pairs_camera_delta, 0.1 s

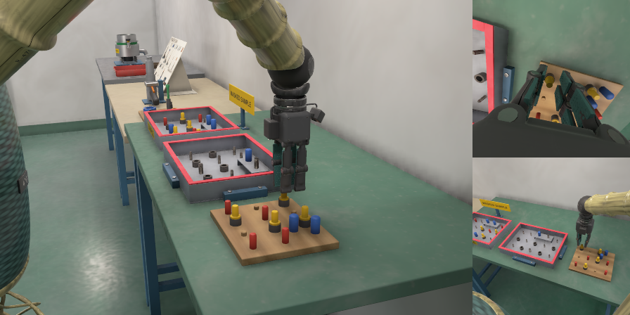R 107 46 1006, 2 95 31, 29 30 -91, 27. Camera 428, -2 -95 -31

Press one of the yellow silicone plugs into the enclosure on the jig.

position x=+1 y=+15 z=+5
